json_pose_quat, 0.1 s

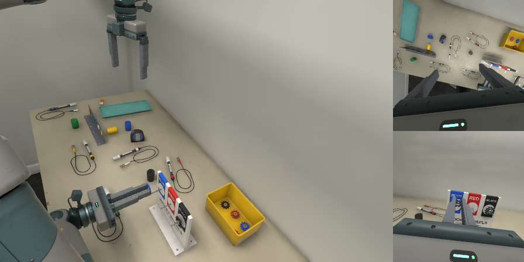R 416 -266 188, 92 -40 0, -40 -92 0, 16. L 601 -26 490, 0 0 -100, 0 -100 0, 128. Base. Camera 56 -619 830, 71 37 -60, 54 -83 12
{"right": {"position": [0.416, -0.266, 0.188], "rotation": [0.143, 0.692, -0.145, 0.693], "gripper": 0.016}, "left": {"position": [0.601, -0.026, 0.490], "rotation": [0.001, -1.000, 0.000, 0.001], "gripper": 0.128}, "base": [0.000, 0.000, 0.000]}

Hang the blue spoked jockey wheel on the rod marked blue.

{"right": {"position": [0.412, -0.257, 0.151], "rotation": [0.146, 0.693, -0.144, 0.691], "gripper": 0.013}, "left": {"position": [0.602, -0.026, 0.490]}}
